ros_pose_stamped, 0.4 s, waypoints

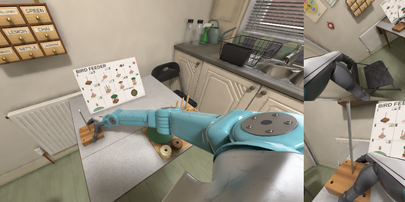R 670 -111 777, 13 66 -74, 98 -20 -1, 96, tips 15 -14 122, 21 109 122, 4 108 125. L 328 463 1136, 0 0 -100, -100 0 0, 96, tips 15 12 123, 21 -106 124, 4 -106 125. Base. Head -45 41. Camera 130 -60 1368, 54 -54 -65, -70 -71 0
right_pose: {position: {x: 0.6702, y: -0.1107, z: 0.7773}, orientation: {x: -0.724, y: -0.590, z: -0.276, w: 0.228}}
right_gripper: {position: 0.0960}
right_thumb: {thumb_x: 0.0151, thumb_y: -0.0140, thumb_z: 0.1217}
right_index: {index_x: 0.0211, index_y: 0.1086, index_z: 0.1222}
right_middle: {middle_x: 0.0040, middle_y: 0.1076, middle_z: 0.1247}
left_pose: {position: {x: 0.3278, y: 0.4632, z: 1.1355}, orientation: {x: 0.707, y: -0.707, z: 0.000, w: 0.001}}
left_gripper: {position: 0.0960}
left_thumb: {thumb_x: 0.0151, thumb_y: 0.0120, thumb_z: 0.1231}
left_index: {index_x: 0.0212, index_y: -0.1057, index_z: 0.1242}
left_middle: {middle_x: 0.0041, middle_y: -0.1062, middle_z: 0.1253}
base: {forward: 0.0000, left: 0.0000, turn_left: 0.000}
head: {pan: -0.782, tilt: 0.707}

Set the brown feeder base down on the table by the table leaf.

right_pose: {position: {x: 0.6706, y: -0.1109, z: 0.7940}, orientation: {x: -0.724, y: -0.590, z: -0.277, w: 0.228}}
right_gripper: {position: 0.0921}
right_thumb: {thumb_x: 0.0150, thumb_y: 0.0032, thumb_z: 0.1252}
right_index: {index_x: 0.0208, index_y: 0.0973, index_z: 0.1255}
right_middle: {middle_x: 0.0041, middle_y: 0.0989, middle_z: 0.1257}
left_pose: {position: {x: 0.3276, y: 0.4631, z: 1.1357}, orientation: {x: 0.707, y: -0.707, z: 0.000, w: 0.001}}
head: {pan: -0.780, tilt: 0.708}
